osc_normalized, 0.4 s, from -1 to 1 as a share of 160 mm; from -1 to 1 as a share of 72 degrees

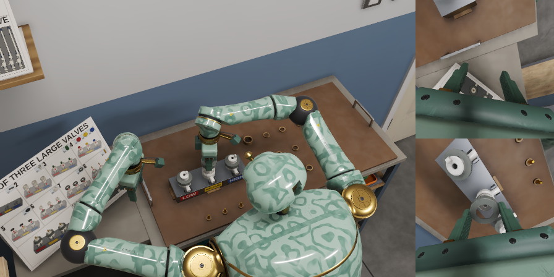R 494 49 137, 1 0 -100, -92 39 0, 52. L 478 308 147, 0 0 -100, -83 55 0, 62. Base. Camera -317 419 1348, 58 -26 -78, -40 -91 1

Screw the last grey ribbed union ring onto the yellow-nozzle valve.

[-0.007, 0.007, -0.054, 0.002, 0.007, -0.001, 0.23, 0.000, 0.000, 0.000, 0.000, 0.000, 0.000, -0.13, 0.000, 0.000, 0.000]
